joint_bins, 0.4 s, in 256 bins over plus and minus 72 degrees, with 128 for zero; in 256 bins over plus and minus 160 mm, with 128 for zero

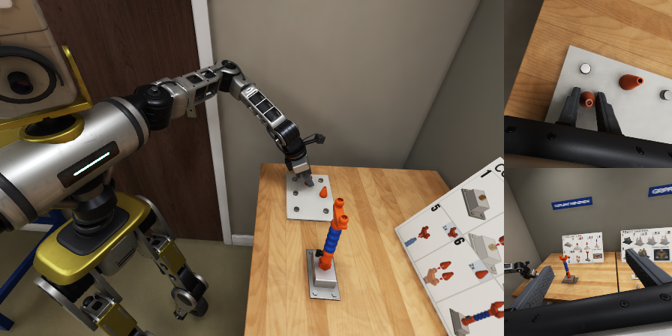R joints -38 71 117 132 -52 69 7, 237 -291 507, 82 56 -10, 57 -82 9, 110. L joints 67 87 -89 109 -122 55 62, 417 476 26, 38 21 -90, 47 -89 0, 24. Torso joints 434. Base. Camera 555 -197 624, -36 68 -64, 89 46 -1

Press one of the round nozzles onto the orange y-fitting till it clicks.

128 128 128 128 128 128 128 255 129 129 130 129 130 131 127 0 128 128 128 128
